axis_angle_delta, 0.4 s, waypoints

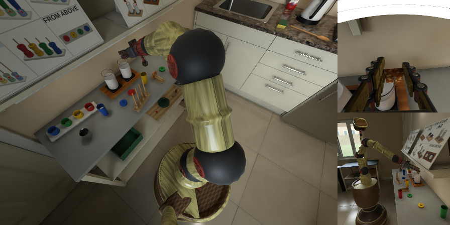R 756 -122 186, 84 14 -52, 16 -99 1, 34. Base. Camera 29 146 685, 40 -34 -85, -65 -76 0

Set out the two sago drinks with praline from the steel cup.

position: 0.1 0.1 -0.1; rotation: 0.24 -0.84 0.49 0.3; gripper: 3.2
base: 0.0 0.0 0.0
